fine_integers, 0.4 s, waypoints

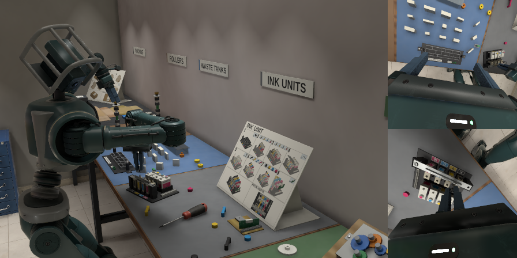R 302 -17 108, 0 -2 -100, -83 56 -1, 8. L 316 387 318, 32 -16 -93, -2 -99 16, 110. Base. Camera -112 -1585 703, 38 89 -27, 92 -40 -4
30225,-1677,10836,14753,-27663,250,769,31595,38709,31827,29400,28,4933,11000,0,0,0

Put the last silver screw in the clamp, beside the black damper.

27798,2147,9774,18750,-25167,176,36,31626,38712,31880,29402,13,4996,11000,46,21,0
